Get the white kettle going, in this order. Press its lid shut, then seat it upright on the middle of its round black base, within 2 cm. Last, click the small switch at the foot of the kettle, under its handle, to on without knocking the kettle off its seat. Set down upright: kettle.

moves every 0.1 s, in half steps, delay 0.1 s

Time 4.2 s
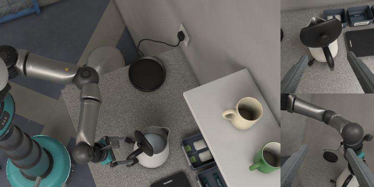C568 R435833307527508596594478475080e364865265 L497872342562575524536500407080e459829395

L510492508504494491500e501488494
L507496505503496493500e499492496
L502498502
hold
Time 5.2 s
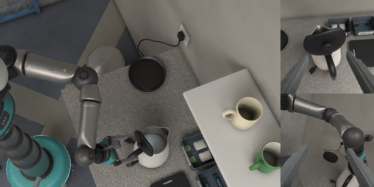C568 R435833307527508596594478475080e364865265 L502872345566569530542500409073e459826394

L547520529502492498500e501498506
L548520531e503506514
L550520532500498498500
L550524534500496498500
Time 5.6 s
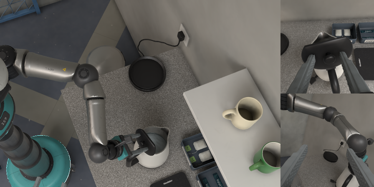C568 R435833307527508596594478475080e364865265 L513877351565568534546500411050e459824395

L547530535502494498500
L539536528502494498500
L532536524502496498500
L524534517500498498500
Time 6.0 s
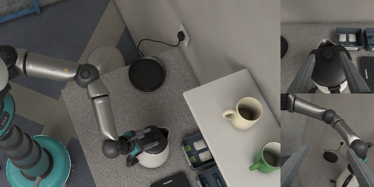C568 R435833307527508596594478475080e364865265 L522884358565567537550500413050e460828397

L517532513
L508528507
L502526500
L500524498
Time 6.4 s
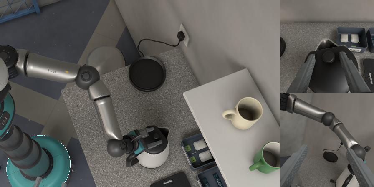C568 R435833307527508596594478475080e364865265 L526891361565566537550499414050e459833397

L498526500
L497526503
hold
hold
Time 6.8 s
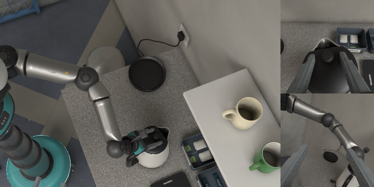C568 R434833307527508596594478475080e364865265 L526891361567565537550498414050e459834397

L485494489
L471472478501498506500
L455462463501494504500
L436476452499492504500
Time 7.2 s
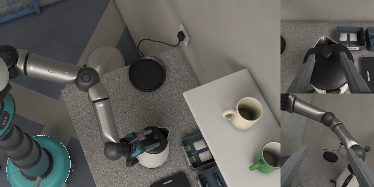C568 R435833307527508596594478476080e364865265 L520887356564566539552500415050e459831394

L429494446500490502500
L429508448500488502500
L432522451500490500500
L439534456500494500500
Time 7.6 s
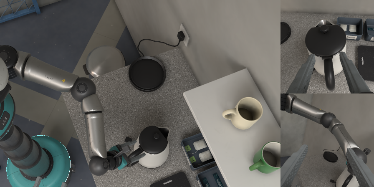C568 R435833307527508596594478476080e364865265 L505888344560567543558500419050e455833383

L452538467
L469534478
L485520489
hold
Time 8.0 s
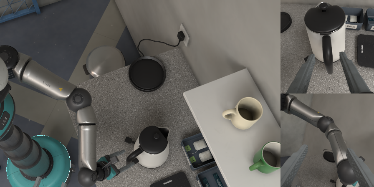C568 R435833307527508596594478475080e364865265 L497895339560567544559500419050e452838377

L500500500
L500500500
L502504502
L510522506498500502500
L519540514
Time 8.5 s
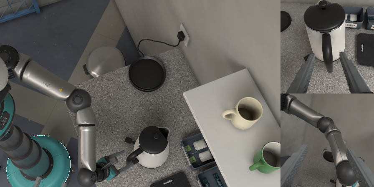C568 R435833307527508596594478475080e364865265 L497896339560567544559500419050e452838377

L525550519498500502500
L524552517
L524550517498500502500
L524546517
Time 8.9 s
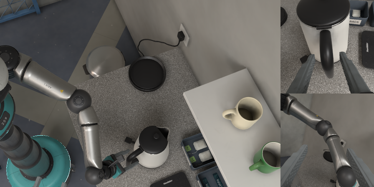C568 R435833307527508596594478475080e364865265 L503908343558569543559500419050e452844379

L522540518498500500500
L519532514
L517526513498500500500
L517520511
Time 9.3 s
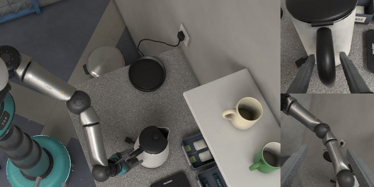C568 R435833307527508596594478475080e364865265 L508916347558570542559500420050e451848380

L510512508
hold
hold
L500500500500500500460
L500500500500500500460
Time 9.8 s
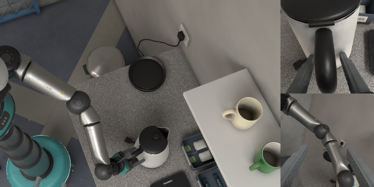C568 R435833307527508596594478475080e364865265 L509917348558570542559500419050e451849380

L500500500500500500460
L502498502500500500461
hold
hold
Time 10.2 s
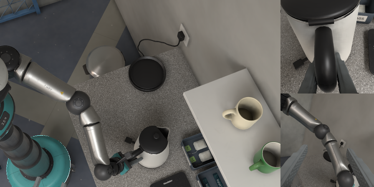C568 R434833307527508596594478475080e364865265 L509917347558570542559500419024e451849380

hold
L503488503
L502478508
L502462510
